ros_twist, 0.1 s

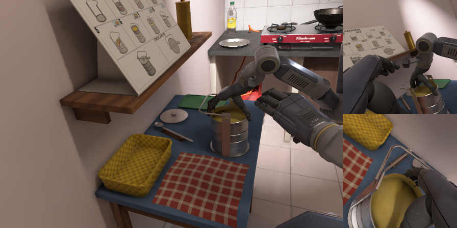R 461 12 132, -3 -1 -100, 100 -9 -3, 96, tips 16 -24 117, 22 118 116, 4 118 119, -13 114 118, -29 110 98. L 295 213 271, 35 -69 -64, -59 37 -72, 96, tips 15 12 123, 21 -106 124, 4 -106 125, -13 -107 122, -28 -104 102. Base. Camera 316 755 590, 39 -78 -50, -92 -39 -10

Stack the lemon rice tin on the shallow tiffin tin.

right_twist: {linear: {x: -0.006, y: 0.001, z: -0.001}, angular: {x: 0.05, y: -0.04, z: 0.00}}
right_gripper: {position: 0.096}
right_thumb: {thumb_x: 0.000, thumb_y: 0.000, thumb_z: 0.000}
right_index: {index_x: 0.000, index_y: 0.000, index_z: 0.000}
right_middle: {middle_x: 0.000, middle_y: 0.000, middle_z: 0.000}
right_ring: {ring_x: 0.000, ring_y: 0.000, ring_z: 0.000}
right_little: {little_x: 0.000, little_y: 0.000, little_z: 0.000}
left_twist: {linear: {x: 0.000, y: 0.000, z: 0.000}, angular: {x: 0.00, y: 0.00, z: 0.00}}
left_gripper: {position: 0.096}
left_thumb: {thumb_x: 0.000, thumb_y: 0.000, thumb_z: 0.000}
left_index: {index_x: 0.000, index_y: 0.000, index_z: 0.000}
left_middle: {middle_x: 0.000, middle_y: 0.000, middle_z: 0.000}
left_ring: {ring_x: 0.000, ring_y: 0.000, ring_z: 0.000}
left_little: {little_x: 0.000, little_y: 0.000, little_z: 0.000}
cmd_vel: {linear: {x: 0.000, y: 0.000}, angular: {z: 0.00}}
